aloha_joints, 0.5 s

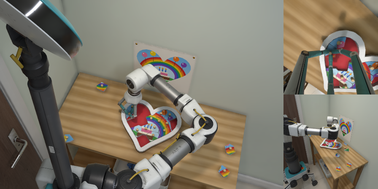R joints 92 43 -86 97 -90 86 -38, 544 -106 35, 0 11 -99, 3 -99 -11, 9, tips 0 -13 198, 9 4 198, -9 5 198. Torso joints 254. Base. Camera -310 -299 1472, 56 9 -82, 19 -98 2
[1.607, 0.751, -1.495, 1.699, -1.575, 1.508, -0.656, 0.05, 0.000, -0.013, 0.198, 0.009, 0.004, 0.198, -0.009, 0.005, 0.198, 0.254, 0.000, 0.000, 0.000]

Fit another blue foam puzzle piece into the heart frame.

[1.607, 0.752, -1.494, 1.701, -1.575, 1.509, -0.655, 0.08, 0.000, -0.015, 0.198, 0.011, 0.006, 0.198, -0.011, 0.006, 0.198, 0.254, 0.000, 0.000, 0.000]
